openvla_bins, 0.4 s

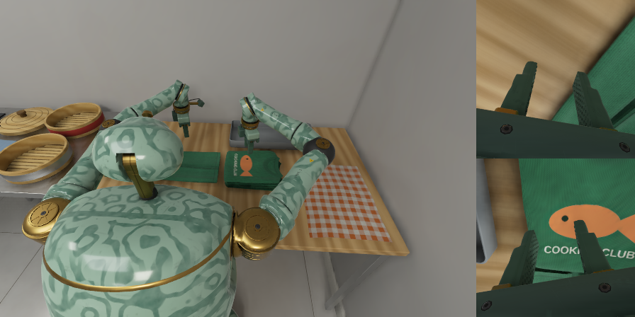R 44 -47 945, -1 68 73, 24 71 -66, 40. L -243 -127 1034, -4 66 75, 25 73 -64, 40. Base. Camera 700, 1 -74 -68

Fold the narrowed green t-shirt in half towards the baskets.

112 147 106 138 87 88 92 154 139 120 132 86 88 94 128 128 128
